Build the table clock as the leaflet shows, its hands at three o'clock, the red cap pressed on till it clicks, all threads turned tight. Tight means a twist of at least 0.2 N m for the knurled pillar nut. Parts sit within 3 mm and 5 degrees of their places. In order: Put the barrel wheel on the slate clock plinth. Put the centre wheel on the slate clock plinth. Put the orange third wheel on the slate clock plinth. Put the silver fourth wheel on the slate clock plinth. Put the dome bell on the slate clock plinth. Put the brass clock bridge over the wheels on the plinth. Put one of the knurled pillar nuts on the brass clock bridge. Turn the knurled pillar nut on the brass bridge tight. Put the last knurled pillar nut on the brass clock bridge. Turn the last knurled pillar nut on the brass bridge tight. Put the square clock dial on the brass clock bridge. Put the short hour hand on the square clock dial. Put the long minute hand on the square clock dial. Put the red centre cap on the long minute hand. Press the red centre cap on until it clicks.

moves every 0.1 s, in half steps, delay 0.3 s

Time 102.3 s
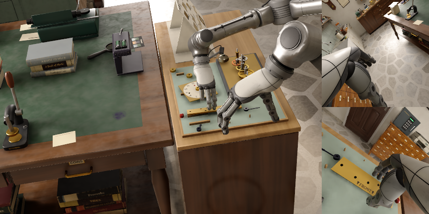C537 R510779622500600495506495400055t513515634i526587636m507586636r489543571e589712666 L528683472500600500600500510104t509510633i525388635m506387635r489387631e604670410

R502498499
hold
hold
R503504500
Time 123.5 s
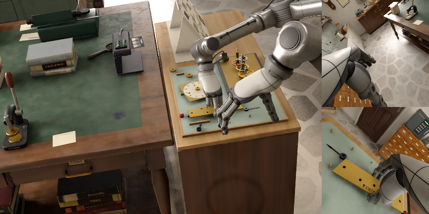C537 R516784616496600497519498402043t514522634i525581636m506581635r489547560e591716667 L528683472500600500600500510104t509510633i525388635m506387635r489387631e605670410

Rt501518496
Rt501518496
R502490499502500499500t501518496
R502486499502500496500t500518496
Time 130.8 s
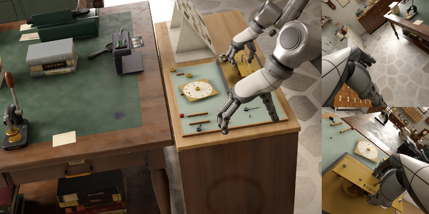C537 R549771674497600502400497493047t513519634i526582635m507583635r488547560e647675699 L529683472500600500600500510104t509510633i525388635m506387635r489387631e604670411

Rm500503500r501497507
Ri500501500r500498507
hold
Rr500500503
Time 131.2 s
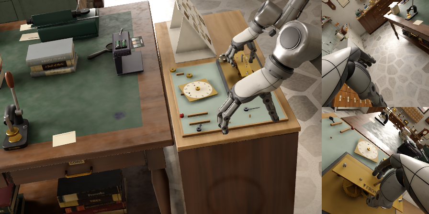C537 R549771674497600502400497494059t512513634i526589635m507589635r489544566e647675699 L529683472500600500600500510104t509510633i525388635m506387635r489387631e604670411

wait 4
R503496498
hold
hold
hold
R504474499t501503500i500496500m500496500
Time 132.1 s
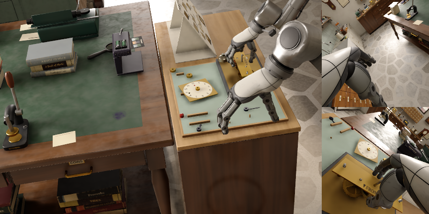C537 R549771673497600502400497493059t512513634i526589635m507589635r489544571e647675699 L529683472500600500600500510104t509510633i525388635m506387635r489387631e604670411

R502450499t501507500i500493500m500493500
R496432498t502510500i500490500m500490500
R484426502t502510500i500495500m500495500
R457444509t501503500i500495500m500495500
R430474517499498498500t500503500i500496500m500496500
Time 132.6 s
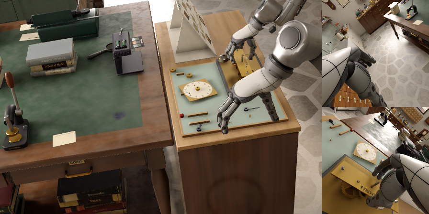C537 R549764674497600502400497494050t513517634i526583635m507584635r489544571e646664698 L529683472500600500600500510104t509510633i525388635m506387635r489387631e604670410

R418508513t500503499i500498500m500497499
R417532512t501517496i499492498m499492497r500500498
R417542512500498500500t500501500i500499500m500499500r500500501
R416542510t500507499i500496500m500496500r500500499
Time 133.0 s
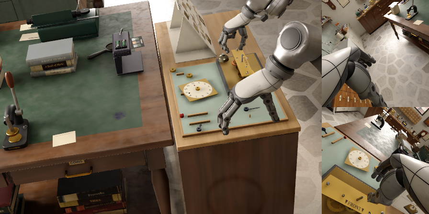C537 R537755676498600501400498493036t514524634i526577635m507577635r489544571e640670698 L529683472500600500600500510104t509510633i525388635m506387635r489387631e604670411

R416542510502500499500t499492502i500503501m500503502r500500501
R417542512
R417542512501498502500r500500501
R422542513
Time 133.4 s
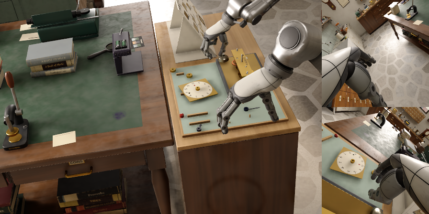C537 R518765679499600500400499492024t516532633i525573635m507572635r489544570e626691695 L528683472500600500600500510104t509510633i525388635m506387635r489387631e604670410

R436534510m500501500
R452526506
R474514502503500500500
hold
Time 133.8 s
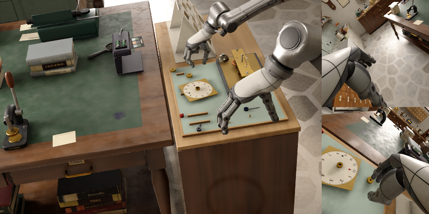C537 R500774682500600499400500491033t515526634i525575635m507575636r489544571e610703686 L528683472500600500600500510104t509510633i525388635m506387635r489387631e604670410

hold
hold
R500508493
R495520486500502500500
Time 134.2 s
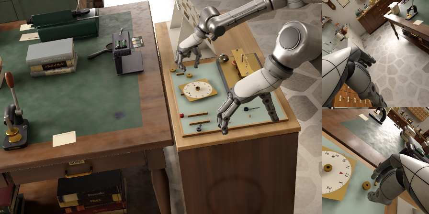C537 R495777683500600500400500490033t514526634i525575635m507576636r489544571e606705683 L529683472500600500600500510104t509510633i525388635m506387635r489387631e604670410

R493524488
R497522490
R501520494
R503518498
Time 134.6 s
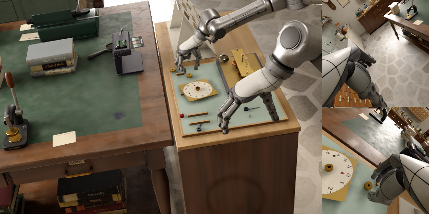C537 R494780682500600500400500491033t514526634i525575635m507576636r489544571e605708681 L529683472500600500600500510104t509510633i525388635m506387635r489387631e604670410

R503510498
R502502499
hold
Rt500502500i500499500m500498500
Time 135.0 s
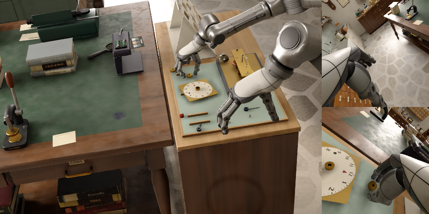C537 R494785681500600500400500491033t514526634i525575635m507576636r489544571e604710680 L529683472500600500600500510104t509510633i525388635m506387635r489387631e604670410

Rt501505500i500496500m500495500
Rm500495500
Rt501505500i500496500m500494500
Rt501505500i500496500m500494500
